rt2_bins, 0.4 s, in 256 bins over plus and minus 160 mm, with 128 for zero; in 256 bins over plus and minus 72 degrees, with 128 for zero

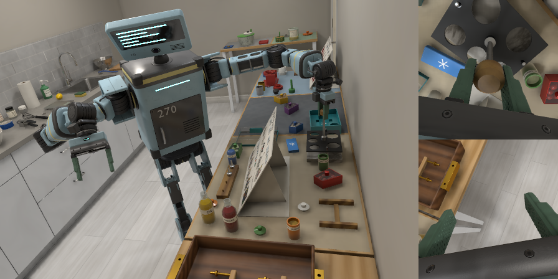R 517 -438 1199, 63 -13 -77, -19 -98 1, 90. L 489 533 1051, -3 0 -100, 96 -26 -3, 32. Base. Camera 1475 -412 1682, -83 33 -45, 44 88 -17

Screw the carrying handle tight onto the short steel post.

0 128 128 128 128 128 128 47 128 128 128 126 127 72 189 128 128 128
